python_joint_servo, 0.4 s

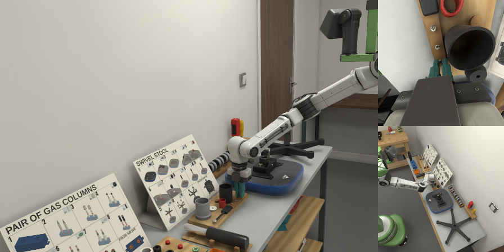R joints 20 60 -106 74 63 -69 -26, 861 148 39, 0 0 -100, 100 -1 0, 10. Torso joints 551. Base. Camera 266 1416 729, 54 -81 -25, -84 -54 -6
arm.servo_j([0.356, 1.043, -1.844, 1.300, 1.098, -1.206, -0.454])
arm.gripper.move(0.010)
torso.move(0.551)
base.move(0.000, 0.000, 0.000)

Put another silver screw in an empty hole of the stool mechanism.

arm.servo_j([0.355, 1.043, -1.844, 1.298, 1.099, -1.205, -0.454])
arm.gripper.move(0.000)
